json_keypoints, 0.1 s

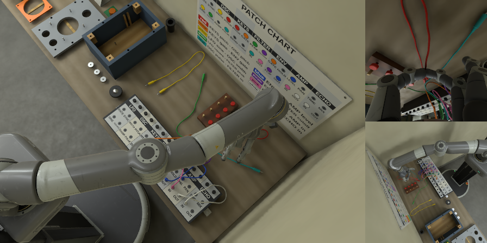R 670 -338 60, -21 17 -96, -81 -58 7, 0, tips 0 -12 159, 30 95 176, 0 6 162, -30 96 176. Base. Camera 311 -425 1184, 23 22 -95, 66 -75 -2
{"arm": {"points": [695.1, -358.8, 175.9, 678.0, -332.6, 59.7, 661.9, -344.3, 61.1], "thumb": [0.0, -11.5, 159.0], "index": [30.3, 95.2, 176.1], "middle": [0.0, 6.2, 162.0], "ring": [-30.3, 96.4, 175.5]}, "base": [0.0, 0.0, 0.000]}

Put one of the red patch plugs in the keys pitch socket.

{"arm": {"points": [681.1, -353.1, 185.1, 664.6, -327.9, 68.5, 648.7, -340.1, 69.9], "thumb": [0.0, 1.3, 150.1], "index": [30.3, 95.0, 176.2], "middle": [0.0, -15.4, 146.0], "ring": [-30.3, 94.5, 176.6]}}
